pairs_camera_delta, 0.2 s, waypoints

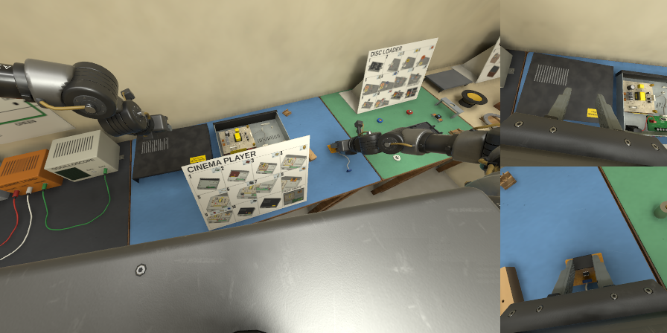R 434 -107 834, -11 -10 99, 98 -17 9, 33. L -323 -136 605, -9 -10 99, 99 -15 8, 46. Base. Camera 701, 0 -48 -88

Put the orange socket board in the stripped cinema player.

R: position x=+0 y=-1 z=-2 rotation rx=+0.0 ry=+0.1 rz=+0.0 grip=-32 | L: position x=+0 y=+0 z=+0 | base forward=+0 left=+0 turn_left=+0.0
